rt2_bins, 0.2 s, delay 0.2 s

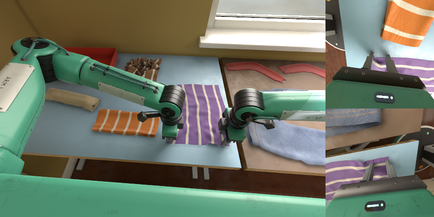R 410 -213 14, 1 0 -100, -100 1 -1, 35. L 405 0 15, 0 0 -100, 100 0 0, 36. Base. Head 4 54. Camera 127 4 572, 58 4 -81, 7 -100 0

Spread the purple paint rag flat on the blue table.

0 128 128 132 128 128 128 172 128 128 132 128 128 128 171 128 128 128 128 128
